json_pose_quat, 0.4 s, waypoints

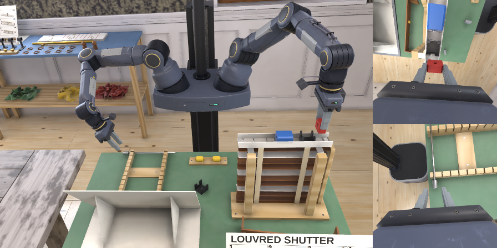R 314 -384 65, 0 47 -88, 100 0 0, 34. L 582 408 380, 0 -1 -100, -100 -2 0, 40. Base. Camera 1456 75 1019, -80 -9 -59, -7 100 -7
{"right": {"position": [0.314, -0.384, 0.065], "rotation": [0.170, -0.685, -0.688, -0.170], "gripper": 0.034}, "left": {"position": [0.582, 0.408, 0.380], "rotation": [0.003, 0.714, -0.700, 0.000], "gripper": 0.040}, "base": [0.000, 0.000, 0.000]}

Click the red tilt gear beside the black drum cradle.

{"left": {"position": [0.592, 0.410, 0.365], "rotation": [0.000, 0.707, -0.707, 0.000], "gripper": 0.030}}
